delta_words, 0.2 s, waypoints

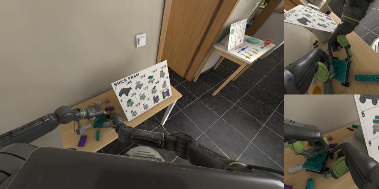R -231 631 243, -73 68 6, 9 0 100, 51, tips 18 1 124, 16 91 125, 6 44 69, -10 41 61, -22 40 56. L -274 603 249, -6 100 6, -78 -1 -63, 0, tips 17 -40 106, 19 -52 107, 6 -44 68, -10 -41 61, -21 -40 55. Base. Camera 1423, 0 81 59, 100 0 0

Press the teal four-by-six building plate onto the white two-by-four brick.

R down 4 tipaway 0 close 2t497502500i500499500m500500502r500500502l501500501 L left 5 up 2 near 2 open 1t500499499i500502499m500500500r500500500l500500500 B500500500
